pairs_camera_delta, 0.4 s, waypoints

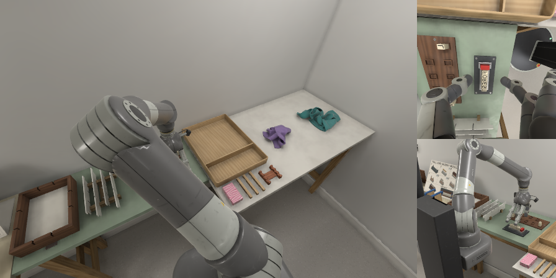R -164 105 888, 2 73 69, 49 59 -64, 61, tips 0 -43 176, 30 123 158, 0 42 178, -30 125 157. Camera 1702, 0 -69 -72

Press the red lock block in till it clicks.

position x=+6 y=-2 z=-21 rotation rx=-0.4 ry=+0.3 rz=-0.2 thumb thumb_x=+0 thumb_y=+0 thumb_z=+0 index index_x=+0 index_y=+2 index_z=-2 middle middle_x=+0 middle_y=+0 middle_z=+0 ring ring_x=+0 ring_y=-1 ring_z=+0
